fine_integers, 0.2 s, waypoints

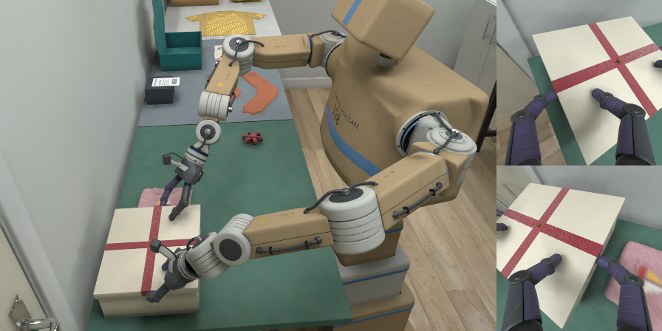R 584 -14 906, 59 37 -72, 28 -93 -25, 52, tips 0 -36 145, 0 33 146. L 623 209 910, 45 -50 -74, -57 -80 20, 53, tips 0 28 145, 0 -42 147. Base. Camera 573 863 1694, -19 -78 -60, -97 24 -1
58431,-1420,90580,-26227,-2606,-9546,5221,0,-3554,14524,0,3327,14561,62306,20867,90965,25169,-6954,8601,5315,0,2795,14477,0,-4180,14651,0,0,0

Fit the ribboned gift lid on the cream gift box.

58249,-1040,89872,-26285,-2821,-9419,3721,0,-3254,14627,0,2127,14561,62024,20305,90173,25161,-7116,8435,3817,0,2754,14519,0,-2691,14542,1,-6,-1
